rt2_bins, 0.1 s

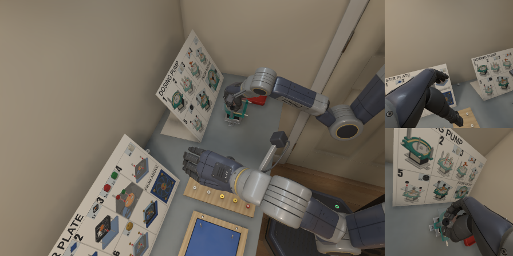R 559 -145 933, 0 1 -100, 80 -60 0, 22, tips 16 29 124, 23 65 126, 6 65 125, -10 41 65, -22 39 59. L 523 194 1107, 30 -47 -83, -95 -11 -29, 96, tips 15 12 123, 21 -106 124, 4 -106 125, -13 -107 122, -28 -104 102. Base. Camera 416 454 1635, 30 -51 -81, -92 -38 -9

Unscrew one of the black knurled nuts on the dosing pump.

0 129 129 128 126 128 84 197 128 128 128 128 128 128 128 128 128 128 128 128 128 128 128 128 128 128 128 128 128 0 128 128 128 128 128 128 128 128 128 128 128 128 128 128 128 128 128 128
